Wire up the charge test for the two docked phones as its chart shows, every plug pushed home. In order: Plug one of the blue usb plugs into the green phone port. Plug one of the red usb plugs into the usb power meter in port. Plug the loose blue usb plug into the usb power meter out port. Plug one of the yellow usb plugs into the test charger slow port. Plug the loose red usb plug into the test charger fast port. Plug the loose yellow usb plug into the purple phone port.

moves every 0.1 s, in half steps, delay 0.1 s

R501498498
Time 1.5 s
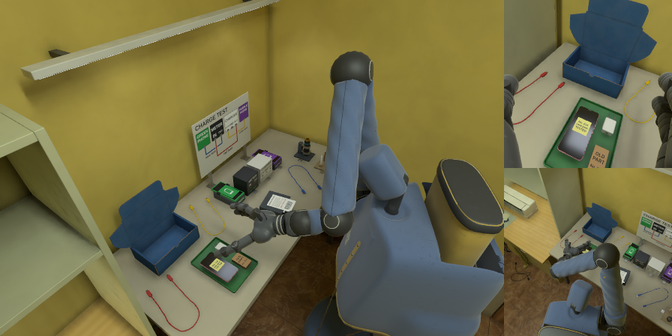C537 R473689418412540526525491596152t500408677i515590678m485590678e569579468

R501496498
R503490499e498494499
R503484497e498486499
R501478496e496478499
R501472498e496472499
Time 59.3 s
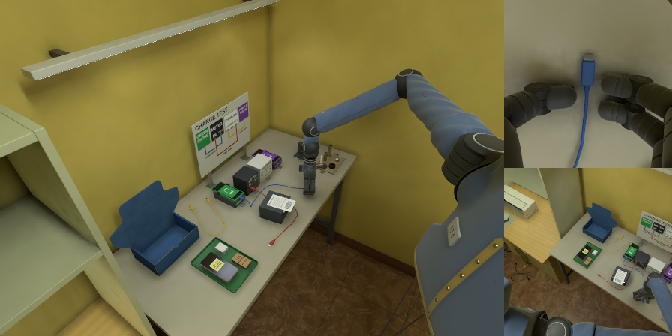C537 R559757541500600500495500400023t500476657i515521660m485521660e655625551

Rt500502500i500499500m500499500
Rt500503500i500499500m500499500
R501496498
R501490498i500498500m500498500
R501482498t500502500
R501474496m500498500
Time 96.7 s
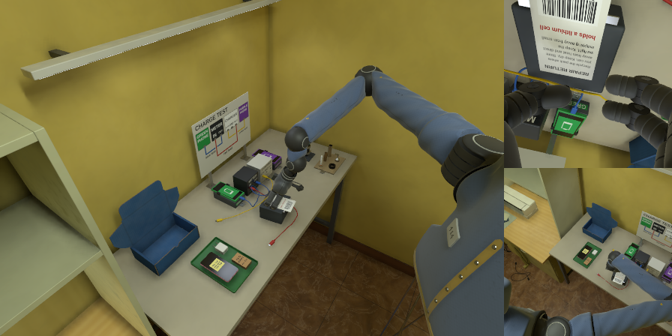C537 R511728491467592521454504411032t500472659i515526660m485526660e610619548

R502510443468570505500e457502489
R503512446470570502500e460508487
R501508445470574500500
R501514445472574496500
R500520447473572492500
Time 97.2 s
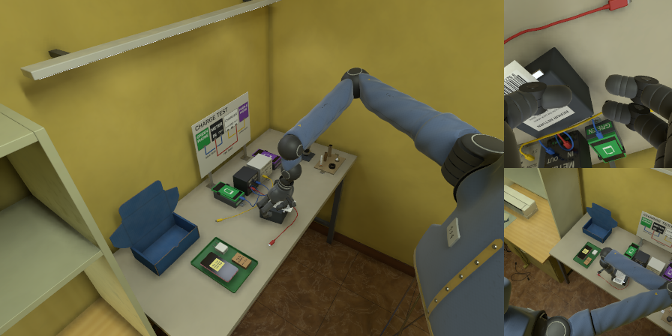C537 R512733476478597513408484463032t500472659i515526660m485526660e596620543

R500524449474572489500
R500530449477572487500e450510480
R498540452480568484500e452512480
R500552460485558484500e458530480
R502552471490538488500e471532485
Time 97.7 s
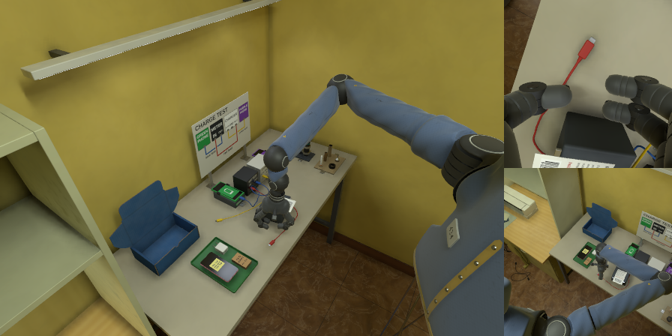C537 R512744463496600503404496529032t500472659i515526660m485526660e581624537

R502544484494520493500
R502526494
R503508497500502500500
hold
hold
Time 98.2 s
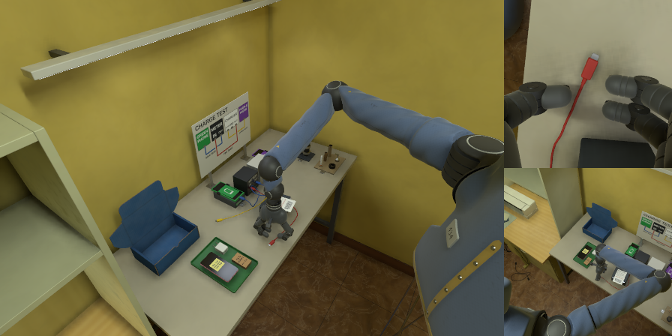C537 R512750461500600500408500538032t500472659i515526660m485526660e579628536

R501500498500500500500t500501500i500499500m500499500
R503506499500504500500
R504512499500510500500t500503499i500498499m500498499
R506520500500512500500t500501500i500499500m500499500
R506524500500512500500t500502499i500498499m500498499
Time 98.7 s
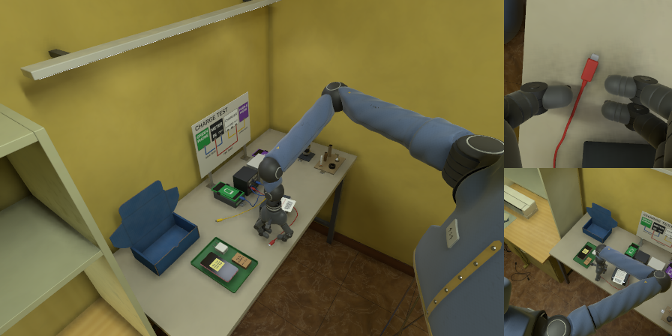C537 R512754461500600500410500544029t500474658i515525660m485525660e579630536

R503520499t500502499i500498499
R501512498t500502500i500498500m500498500
R503506499t500500501i500499500m500499500
Rt500501501i500499501m500499501
Rt500501500i500499500m500499500
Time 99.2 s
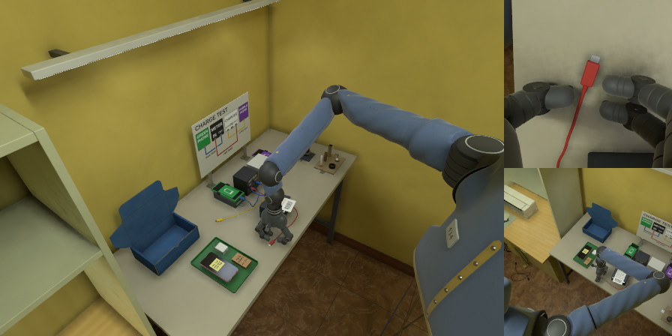C537 R513757462500600500411500546025t500476658i515523660m485523660e579632536

Rt500502499i500498500m500498500
Rt500502499i500498499
Rt500502499i500498499m500498499
Rt500502501i500497501m500497501
Rt500503501i500496501m500496501
Rt500503501i500496501m500496501
Rt500504500i500495500m500495500
Ri500495500m500495500
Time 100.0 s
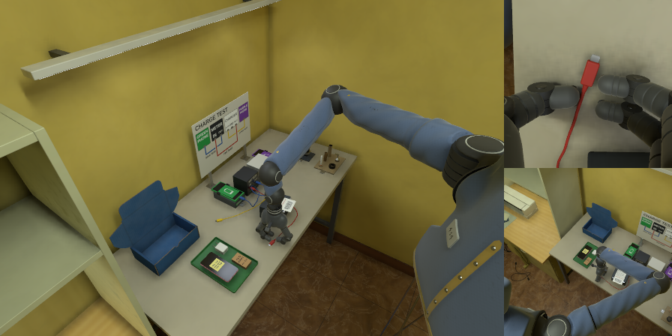C537 R513757462500600500411500546015t500481658i515518660m485518660e579632536

R501494498t500503500i500495500m500495500
Rt500492500i500509500m500510500
Rt500489500i500513500m500513500
Ri500512500
Rm500505500
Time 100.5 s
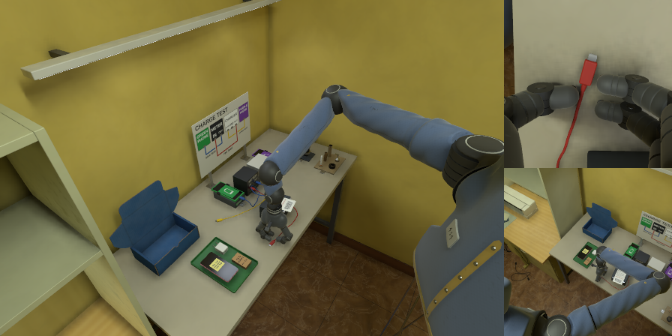C537 R513757462500600500411500546026t500475659i515523660m485524660e579632536

hold
hold
hold
hold
R501494498
R501486498
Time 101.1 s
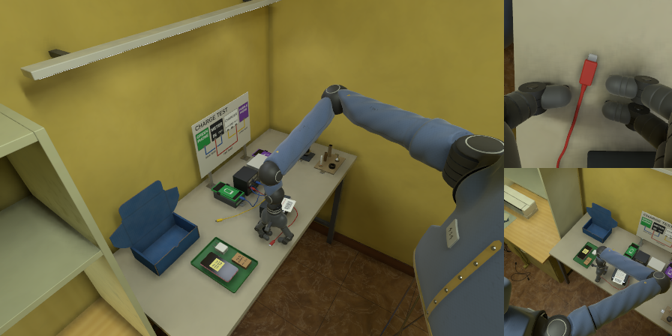C537 R512757462500600500411500546032t500472658i515527660m485526660e579632536

R503478497
R503472497
R501470498
R501474498
R501482498
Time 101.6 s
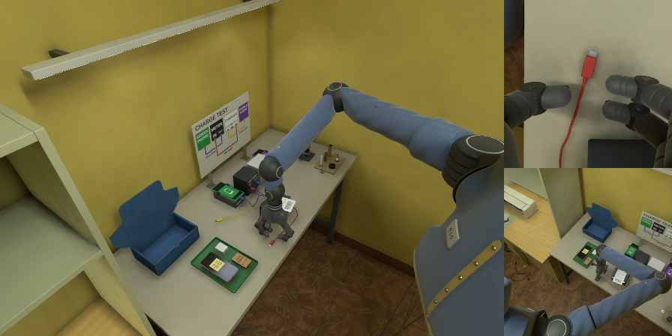C537 R513751462500600500411500546032t500472658i515527660m485526660e580629536

hold
hold
hold
R501508498500498500500t500502500i500499500
R501518496500496500500t500503499i500498499m500498499
R501524496500496500500t500504500i500496500m500496500
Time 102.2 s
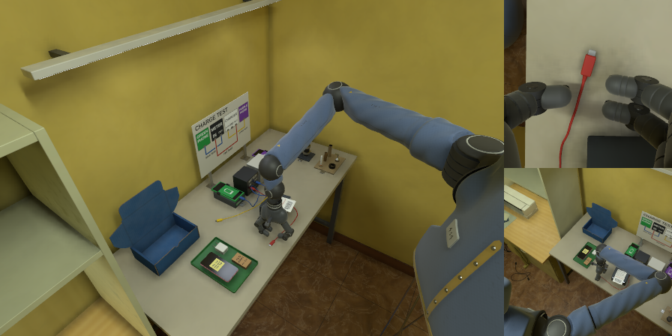C537 R513751462500600500411500545031t500473658i515526660m485526660e580630536

R501524498502496501500t500501500i500499500m500499500
R503520499t500502499i500498499m500498499
R503512497t500499500i500499500m500499500e500504500
Rt500501500i500498500m500498500
R501498498t500499500i500500501m500500501
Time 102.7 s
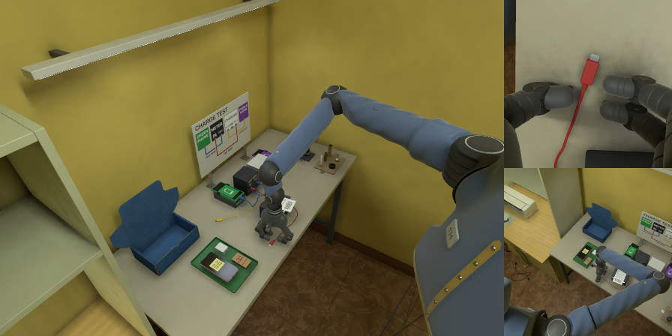C537 R513757462500600500410500543026t500475658i515523660m485523660e579632535

Rt500502500i500498500m500498500
Rt500504501i500495500m500495500
hold
Rt500504500i500495500m500495500
Rt500504500i500495500m500495500
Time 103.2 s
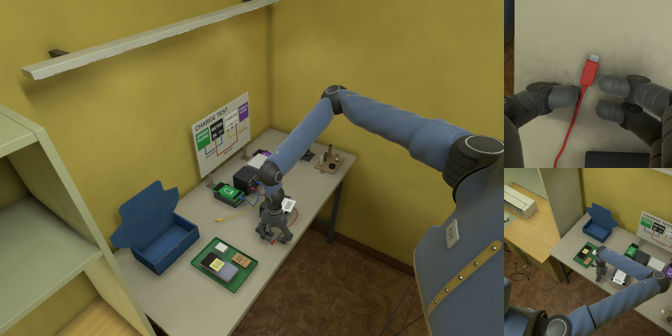C537 R513757462500600500410500543017t500479659i515518660m485518660e579632535

Ri500495500m500495500
Rt500503500i500495500m500495500
Rt500504500i500495500m500495500
Rt500504500i500495500m500495500
Rt500504500i500495500m500495500
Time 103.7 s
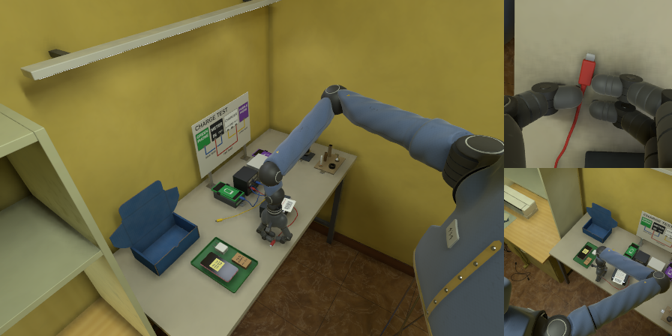C537 R513757462500600500410500543004t500484659i515511660m485511660e579632535

Rt500499500i500500499m500495500
Ri500501500m500495500
Rm500495500
Rt500502499i500498500m500500499
Rt500505498i500497499m500500499
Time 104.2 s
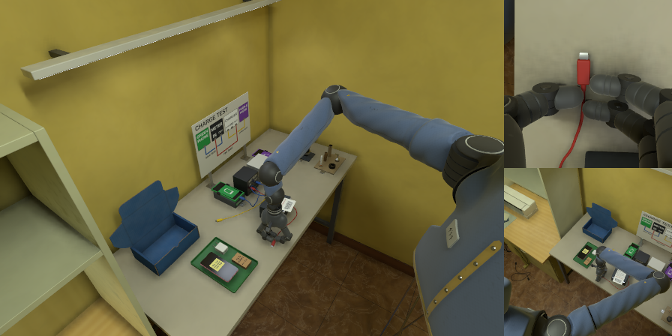C537 R513757462500600500410500543001t500484659i515511660m485504660e579632535

R501494496i500496499m500500499
R501486496
R501478498
R503472499t500503499
R503470497
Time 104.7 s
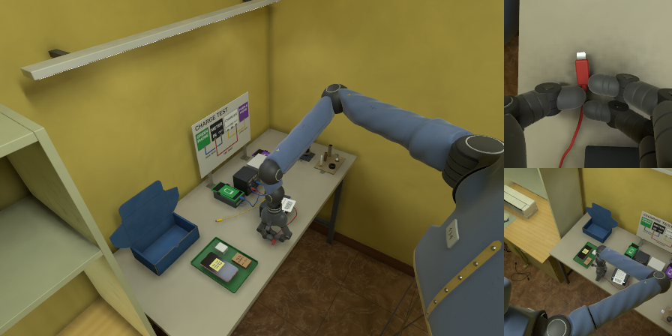C537 R513753462500600500410500543000t500486658i515509660m485505659e580630536

R501474498
R500482500500500500500
R501490498
hold
hold
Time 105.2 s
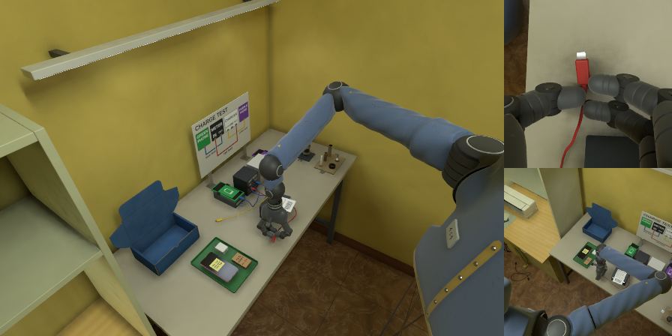C537 R513750462500600500410500543000t500486659i515510660m485506659e580629536

hold
R503496497499496502500
R507492498501490503500
R513488498503480503500
R518486498504472506500e516490508
R524484498505464508500e527488514
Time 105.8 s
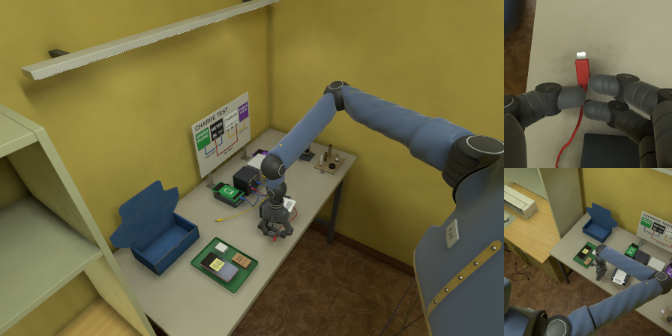C537 R514749462498600501406497533000t500486659i515510660m485506659e582628538

R530480498507454509500e532490516
R535476498509446510500e538492518
R537474499510442508500e539492516
R539474499512442507500e538492518
R537476503514442507500e540492519
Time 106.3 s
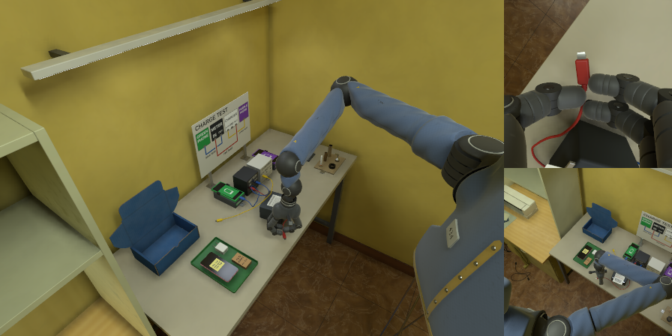C537 R523743462487599505402488485000t500486659i515510660m485505659e591625542

R537480509517440506500
R539482516516442504500
R539484523517442500500
R540488532520442499500
R539492538518442496500e565496521
